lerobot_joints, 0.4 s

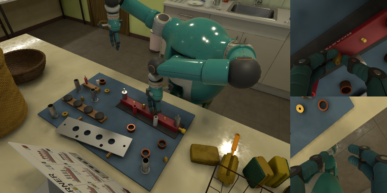R joints 94 99 -54 126 -62 101 -17, 323 -312 212, 0 0 -100, -32 -95 0, 34, tips 0 -27 146, 12 25 147, -12 25 147. L joints 114 53 -94 115 -80 76 150, 403 97 66, 4 7 -100, 38 92 8, 5, tips 0 12 144, 12 -9 145, -12 -11 146. Torso joints 468. Base. Camera 833 492 683, -50 -54 -67, -75 66 2
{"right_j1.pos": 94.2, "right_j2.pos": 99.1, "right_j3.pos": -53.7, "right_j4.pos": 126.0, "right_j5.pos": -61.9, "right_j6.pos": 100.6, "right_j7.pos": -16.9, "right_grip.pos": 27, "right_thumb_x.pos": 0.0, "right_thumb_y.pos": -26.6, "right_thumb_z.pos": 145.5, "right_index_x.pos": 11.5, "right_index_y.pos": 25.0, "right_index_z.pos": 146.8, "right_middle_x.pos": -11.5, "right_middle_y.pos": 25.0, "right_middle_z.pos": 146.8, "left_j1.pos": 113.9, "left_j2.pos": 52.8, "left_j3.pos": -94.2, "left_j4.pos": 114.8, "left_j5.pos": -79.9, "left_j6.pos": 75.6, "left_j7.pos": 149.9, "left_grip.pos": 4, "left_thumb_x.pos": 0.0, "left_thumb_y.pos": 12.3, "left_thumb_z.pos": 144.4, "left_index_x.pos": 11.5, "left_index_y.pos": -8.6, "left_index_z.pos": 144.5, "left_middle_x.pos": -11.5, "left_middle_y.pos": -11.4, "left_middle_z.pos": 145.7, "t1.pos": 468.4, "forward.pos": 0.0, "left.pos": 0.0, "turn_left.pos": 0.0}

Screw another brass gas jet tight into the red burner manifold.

{"right_j1.pos": 94.3, "right_j2.pos": 99.3, "right_j3.pos": -53.6, "right_j4.pos": 126.1, "right_j5.pos": -61.8, "right_j6.pos": 100.6, "right_j7.pos": -16.9, "right_grip.pos": 28, "right_thumb_x.pos": 0.0, "right_thumb_y.pos": -26.5, "right_thumb_z.pos": 145.6, "right_index_x.pos": 11.5, "right_index_y.pos": 25.4, "right_index_z.pos": 146.9, "right_middle_x.pos": -11.5, "right_middle_y.pos": 25.4, "right_middle_z.pos": 146.9, "left_j1.pos": 112.4, "left_j2.pos": 52.9, "left_j3.pos": -91.9, "left_j4.pos": 114.7, "left_j5.pos": -80.7, "left_j6.pos": 77.3, "left_j7.pos": 110.3, "left_grip.pos": 0, "left_thumb_x.pos": 0.0, "left_thumb_y.pos": -7.6, "left_thumb_z.pos": 134.5, "left_index_x.pos": 11.5, "left_index_y.pos": 2.2, "left_index_z.pos": 140.2, "left_middle_x.pos": -11.5, "left_middle_y.pos": 3.6, "left_middle_z.pos": 139.2, "t1.pos": 468.1, "forward.pos": -0.2, "left.pos": 0.0, "turn_left.pos": 0.0}
